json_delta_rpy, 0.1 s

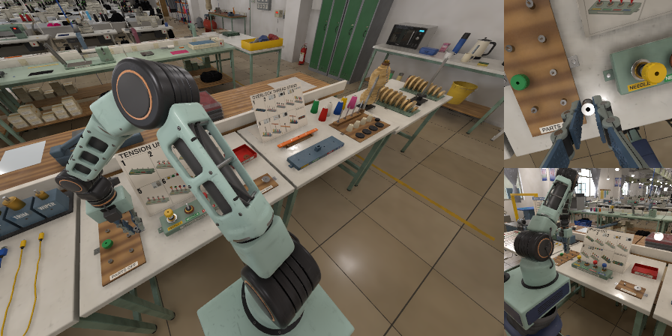R 469 271 120, 0 -1 -100, -1 -100 1, 18. Base. Camera -13 89 726, 58 -39 -71, -56 -83 0

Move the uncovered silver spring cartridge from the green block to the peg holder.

{"arm": {"position": {"x": -2.8, "y": 22.6, "z": -9.5}, "grip": 0.11}}
